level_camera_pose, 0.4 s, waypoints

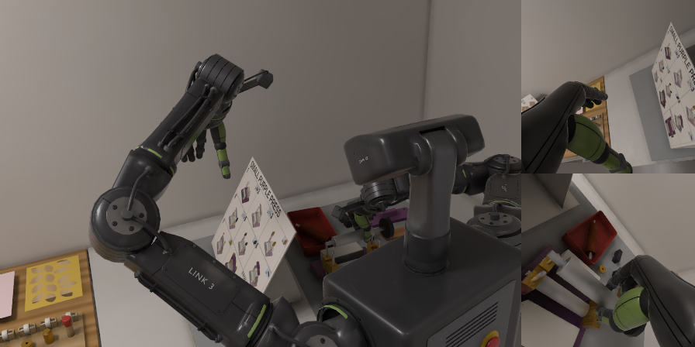R 207 774 1164, 18 98 10, -35 -3 94, 10, tips 16 29 124, 16 65 125, 6 45 63, -10 42 56, -22 42 51. L -132 443 949, 0 100 0, 57 0 -82, 96, tips 15 12 123, 21 -106 124, 4 -106 125, -13 -107 122, -28 -104 102. Base. Camera 912, -3 45 89, 100 8 0
R552694541518598510465497594010t500500500i500500500m500500500r500500500l500500500 L467611487500600500557500418096t500500500i500500500m500500500r500500500l500500500 B500500500

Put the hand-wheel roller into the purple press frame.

R552701541517598510465497594000t501518494i502482494r499500501
